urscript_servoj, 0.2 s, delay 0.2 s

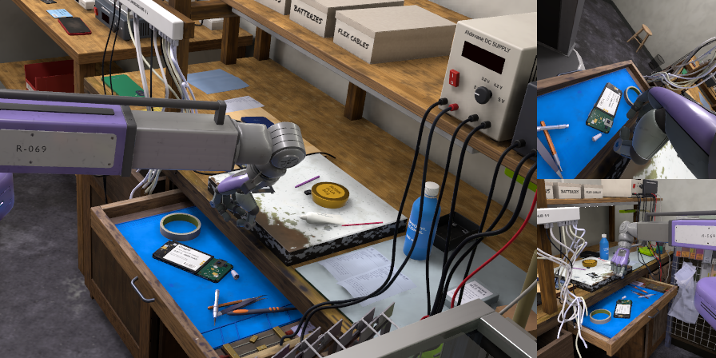R joints -30 84 158 28 -100 -124, 515 358 121, 11 1 -99, -89 44 -10, 4, tips 17 31 104, 18 64 105, 6 36 87, -8 31 78, -18 32 70. Torso joints 556. Camera 773 -900 934, -14 87 -48, 97 21 10
servoj([-0.5284, 1.4740, 0.158, 0.4856, -1.7407, -2.1610])
rq_move(243)
set_thumb([0.017, 0.031, 0.104])
set_index([0.018, 0.064, 0.105])
set_middle([0.006, 0.036, 0.087])
set_ring([-0.008, 0.031, 0.078])
set_little([-0.018, 0.032, 0.070])
set_torso([0.556])

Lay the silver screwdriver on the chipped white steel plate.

servoj([-0.5088, 1.4258, 0.152, 0.3299, -1.7907, -2.4135])
rq_move(241)
set_index([0.018, 0.065, 0.105])
set_little([-0.017, 0.032, 0.070])
